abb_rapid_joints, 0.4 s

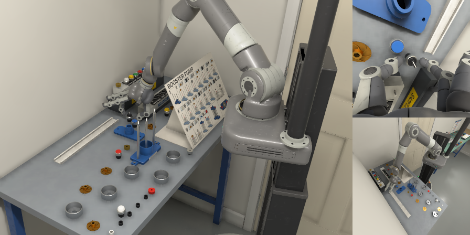R joints 41 50 10 108 53 7 -94, 595 -278 897, 39 -1 -92, 92 5 39, 39, tips 0 -32 176, 30 121 160, 0 30 178, -30 122 159. Torso joints 893. Base. Camera 139 1292 1903, 13 -84 -53, -98 -19 6
MoveAbsJ [41.3,50.2,10.1,107.6,52.9,7.3,-94.2], vmax, fine, tool0;
g_MoveTo 38.6;
Set_thumb [0.0,-32.0,175.7];
Set_index [30.3,120.9,160.3];
Set_middle [0.0,29.9,177.9];
Set_ring [-30.3,122.1,159.4];
Set_torso [892.8];
Set_base [0.0,0.0,0.0];

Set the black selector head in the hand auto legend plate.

MoveAbsJ [32.0,50.0,-0.5,104.4,46.1,17.1,-91.7], vmax, fine, tool0;
Set_thumb [0.0,-32.2,175.7];
Set_index [30.3,125.0,157.1];
Set_middle [0.0,30.3,177.8];
Set_ring [-30.3,125.2,156.2];
Set_base [-0.1,0.0,0.0];
